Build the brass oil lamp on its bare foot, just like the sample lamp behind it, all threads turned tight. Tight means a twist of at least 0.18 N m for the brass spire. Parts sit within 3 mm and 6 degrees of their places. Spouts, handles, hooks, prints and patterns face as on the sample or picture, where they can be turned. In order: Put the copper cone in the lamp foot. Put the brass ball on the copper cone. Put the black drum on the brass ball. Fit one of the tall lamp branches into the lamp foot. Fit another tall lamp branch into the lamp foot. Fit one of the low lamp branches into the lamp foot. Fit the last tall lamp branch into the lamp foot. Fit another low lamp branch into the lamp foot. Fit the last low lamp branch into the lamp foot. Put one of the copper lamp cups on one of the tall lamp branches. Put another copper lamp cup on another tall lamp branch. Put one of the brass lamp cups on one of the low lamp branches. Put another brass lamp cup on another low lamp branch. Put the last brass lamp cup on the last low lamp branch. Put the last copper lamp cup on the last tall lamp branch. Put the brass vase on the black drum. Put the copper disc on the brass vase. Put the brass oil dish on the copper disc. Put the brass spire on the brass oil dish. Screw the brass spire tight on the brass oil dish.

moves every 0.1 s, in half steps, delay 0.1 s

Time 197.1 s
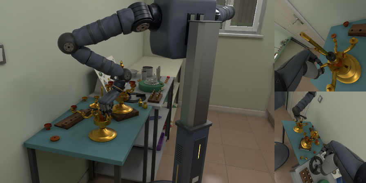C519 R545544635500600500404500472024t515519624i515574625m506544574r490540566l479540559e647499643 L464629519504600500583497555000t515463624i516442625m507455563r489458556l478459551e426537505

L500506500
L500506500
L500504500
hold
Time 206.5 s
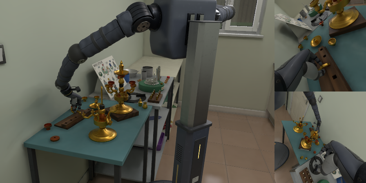C519 R545544635500600500404500472024t515519624i515574625m506544574r490540566l479540559e647499643 L408653583500600492459493409004t515467624i516440626m507456574r490460566l478461560e431551520

Lt500495500i500505500
Lt500497499i500504499
Lt501491496i501509496m500500498r500500498l501499498
Lt502485494i503514494m500500497r500500497
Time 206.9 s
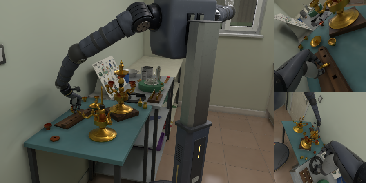C519 R545544635500600500404500472024t515519624i515574625m506544574r490540566l479540559e647499643 L408653583500600493459493409001t515465625i516442626m506456574r490460566l478461560e431551520

Lt502484494i503515494m500500497l501499497
L500492500m500500497r500500497
L500484500t501485495m500500497r500500497l501500498
L500478500m500500497r500500497l500500498
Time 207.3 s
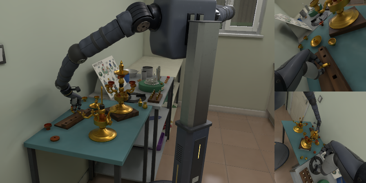C519 R545544635500600500404500472024t515519624i515574625m506544574r490540566l479540559e647499643 L408651583500600492459493409000t515464624i517443625m507456569r490460562l479460556e431550520

L500478500m500500497r500500497l500500498
L500478500
L500480500m500500497r500499497l500499498
L500488500
